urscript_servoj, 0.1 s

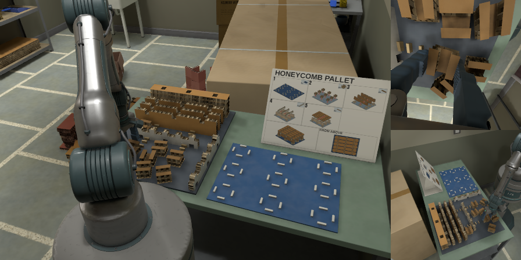R joints 24 42 117 0 20 -55, 463 -197 63, 0 0 -100, -50 87 0, 54. Torso joints 251. Base. Camera -543 114 872, 69 -43 -58, -56 -83 -5
servoj([0.4275, 0.7393, 2.0450, 0.0006, 0.3509, -0.9519])
rq_move(103)
set_torso([0.251])
set_base([0.000, 0.000, 0.0000])

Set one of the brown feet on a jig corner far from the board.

servoj([0.4916, 0.6746, 2.0781, 0.0011, 0.3860, -1.0149])
rq_move(120)
